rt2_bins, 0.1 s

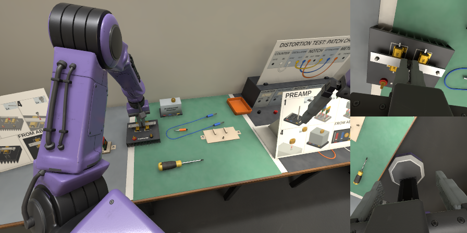R 477 -107 385, 0 0 -100, 0 -100 0, 94. L 420 472 69, 0 0 -100, 77 -64 0, 8. Base. Head 36 46. Camera 115 47 623, 56 41 -72, 59 -81 0

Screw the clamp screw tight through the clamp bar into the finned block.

0 128 128 128 128 128 128 0 128 128 128 127 128 85 255 128 128 128 128 128
